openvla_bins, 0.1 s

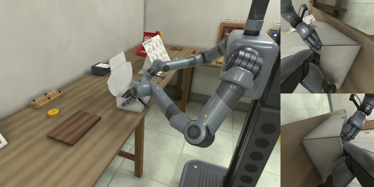R -16 -28 1302, -60 56 57, -35 45 -82, 70, tips 16 3 123, 28 90 125, 6 90 124, -16 90 121. L -88 49 1109, -69 51 51, -31 44 -85, 40, tips 17 -19 124, 27 -80 125, 6 -70 125, -14 -68 121. Base. Camera 1395, 2 -88 -47

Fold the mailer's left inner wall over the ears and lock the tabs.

128 128 128 128 128 128 193 128 128 128 128 128 128 128 128 128 128 128 128 128 128 126 131 132 128 81 128 127 128 128 130 128 128 129 128 128 129 128 128 128 128
